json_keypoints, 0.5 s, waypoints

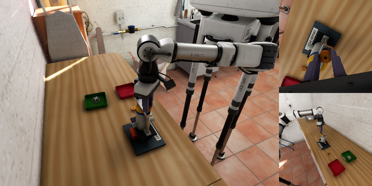R 758 -10 1144, 0 0 -100, 96 28 0, 24. Base. Camera 1114 306 1561, -57 -57 -60, -70 72 -2
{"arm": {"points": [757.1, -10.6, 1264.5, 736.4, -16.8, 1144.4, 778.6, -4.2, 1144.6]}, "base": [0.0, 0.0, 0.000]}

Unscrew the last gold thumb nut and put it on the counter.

{"arm": {"points": [759.4, -5.7, 1294.8, 749.6, -8.3, 1174.8, 769.4, -3.0, 1174.8]}, "base": [0.0, 0.2, 0.000]}
